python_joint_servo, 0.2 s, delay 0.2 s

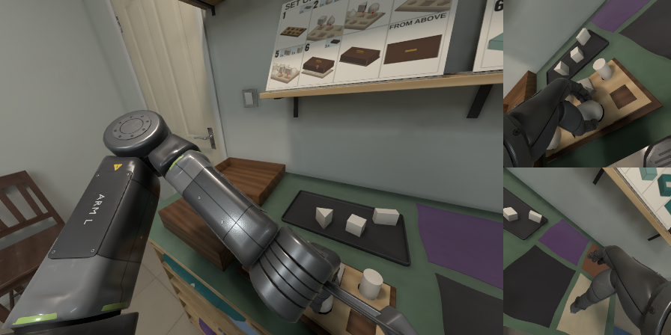R joints 140 65 -82 105 -86 100 -140, 441 -320 284, 0 0 -100, 100 0 0, 96, tips 15 -12 123, 21 106 124, 4 106 125, -13 107 122, -28 104 102. L joints 137 32 -112 140 71 -73 107, 382 77 47, 1 0 -100, -100 8 -1, 39, tips 16 -19 125, 24 -72 125, 6 -73 125, -10 -43 56, -22 -42 51. Torso joints 177. Base. Head 34 17. Camera 161 52 430, 72 54 -43, 56 -82 -10
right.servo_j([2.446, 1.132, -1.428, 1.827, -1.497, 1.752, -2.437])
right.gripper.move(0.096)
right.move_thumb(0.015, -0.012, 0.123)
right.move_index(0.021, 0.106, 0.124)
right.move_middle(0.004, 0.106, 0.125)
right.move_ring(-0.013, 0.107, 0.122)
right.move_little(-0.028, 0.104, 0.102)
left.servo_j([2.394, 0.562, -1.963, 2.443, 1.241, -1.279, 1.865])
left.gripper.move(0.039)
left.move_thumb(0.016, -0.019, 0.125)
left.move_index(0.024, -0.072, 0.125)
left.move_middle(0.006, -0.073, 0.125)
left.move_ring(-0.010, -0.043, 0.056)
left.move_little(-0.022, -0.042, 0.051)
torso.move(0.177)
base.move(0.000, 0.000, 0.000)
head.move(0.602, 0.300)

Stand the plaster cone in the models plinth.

left.servo_j([2.388, 0.564, -1.968, 2.441, 1.232, -1.278, 1.863])
left.gripper.move(0.025)
left.move_thumb(0.017, -0.037, 0.121)
left.move_index(0.023, -0.063, 0.123)
left.move_middle(0.006, -0.064, 0.123)
left.move_ring(-0.011, -0.043, 0.056)
base.move(0.000, 0.000, 0.001)
